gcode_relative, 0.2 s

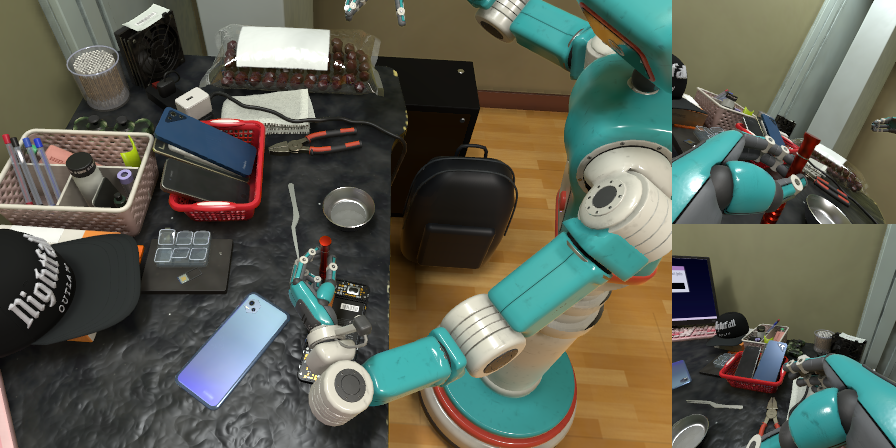R 422 -94 224, -5 79 -61, 99 10 5, 63, tips 10 -8 81, 14 69 82, 3 70 83, -8 70 80, -19 69 68. L 396 247 93, -10 -99 -2, -97 11 -21, 8, tips 12 -26 82, 14 -45 83, 2 -43 83, -7 -27 44, -14 -26 40. Camera 300 585 632, 15 -59 -80, -96 -27 2

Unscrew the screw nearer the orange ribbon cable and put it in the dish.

T1 G91 G1 X0.5 Y0.1 Z-0.2
T2 G91 G1 X0.1 Y-0.3 Z5.6 A0.0 B0.0 C0.0 S0.0
